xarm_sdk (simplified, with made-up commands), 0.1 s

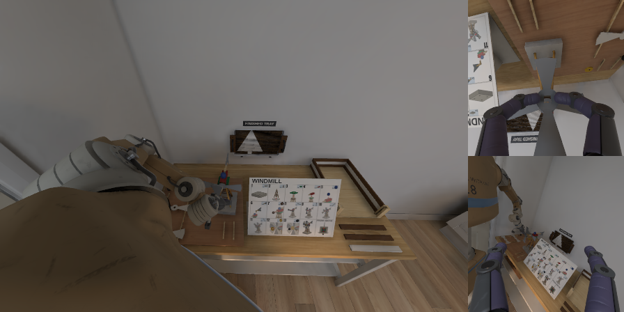R 383 -260 546, 5 100 -7, 95 -3 30, 126, tips 0 -74 146, 0 74 147. L 281 397 226, 50 42 -76, -62 78 2, 19, tips 0 20 130, 0 -16 131. Base. Head 48 41. Camera 71 62 814, 50 56 -66, 74 -67 0
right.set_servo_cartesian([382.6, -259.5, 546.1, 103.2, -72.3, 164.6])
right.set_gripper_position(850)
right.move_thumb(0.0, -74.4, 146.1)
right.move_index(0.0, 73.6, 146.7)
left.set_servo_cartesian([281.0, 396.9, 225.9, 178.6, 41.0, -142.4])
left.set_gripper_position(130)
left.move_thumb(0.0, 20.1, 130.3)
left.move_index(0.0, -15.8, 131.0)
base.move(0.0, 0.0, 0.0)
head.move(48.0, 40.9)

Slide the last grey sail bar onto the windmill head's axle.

right.set_servo_cartesian([382.6, -259.6, 546.0, 103.4, -72.3, 164.5])
left.set_servo_cartesian([294.6, 408.1, 226.1, 179.8, 40.8, -140.9])
left.set_gripper_position(32)
left.move_thumb(0.0, 13.6, 126.8)
left.move_index(0.0, -6.8, 126.8)
base.move(0.1, 0.0, 0.0)
